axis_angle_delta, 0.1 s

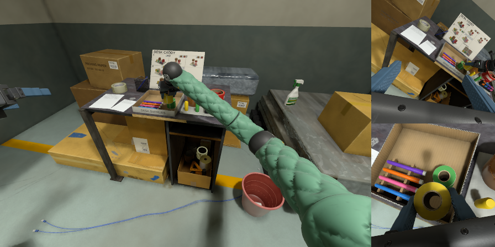R 943 -24 113, 57 12 -81, 21 -98 0, 55. L 602 387 288, 90 -21 -38, -8 -94 33, 110. Base. Camera 148 -9 486, 80 -12 -59, -14 -99 0

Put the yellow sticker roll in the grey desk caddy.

right position: 0.0 -3.6 2.2; rotation: -0.02 0.02 1.00 3.5; gripper: 4.4
left position: 0.0 0.0 0.0; rotation: 0.99 -0.10 -0.08 0.1
